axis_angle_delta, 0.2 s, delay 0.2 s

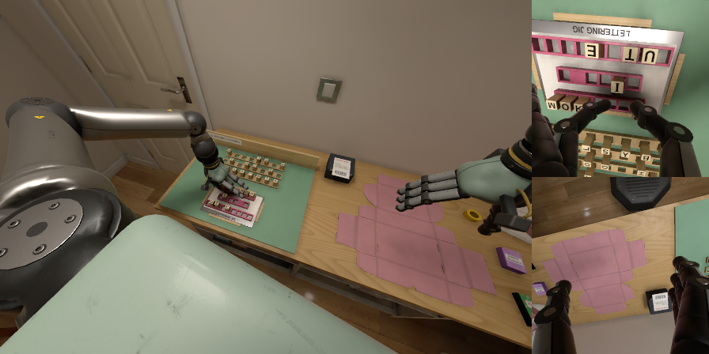R 435 -212 376, 0 0 -100, 0 100 0, 126, tips 0 -75 145, 23 74 147, 0 74 147, -23 74 147. L 405 392 84, 1 -10 -99, -15 98 -10, 23, tips 0 21 145, 23 -100 131, 0 -20 147, -23 -98 133. Base. Head 28 53. Camera 119 36 713, 53 28 -80, 47 -88 0

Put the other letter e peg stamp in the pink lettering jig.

right position: 0.1 0.0 0.0; rotation: 0.64 0.77 -0.02 0.1
left position: 8.5 5.1 0.9; rotation: -0.11 0.97 -0.20 0.1; gripper: 2.3; thumb: 0.0 0.0 0.0; index: 0.0 -0.2 -0.2; middle: 0.0 0.0 0.0; ring: 0.0 -0.5 -0.4
base: 0.0 0.0 0.0
